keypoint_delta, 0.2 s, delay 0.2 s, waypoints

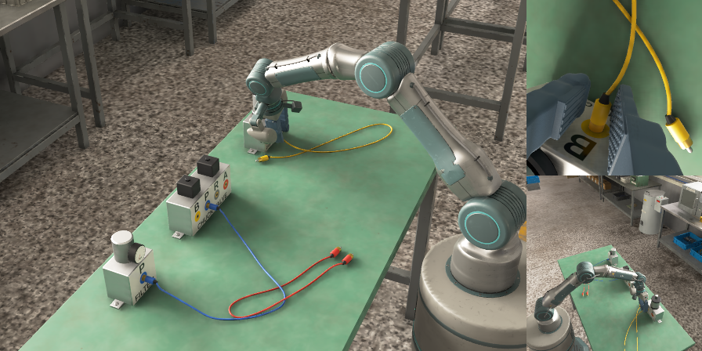R 29 1130 1817, 16 93 32, -40 36 -84, 23. Base. Camera 1180, -1 57 82, 100 1 0

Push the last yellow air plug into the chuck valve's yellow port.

R569471459440502507448492525 B500500500
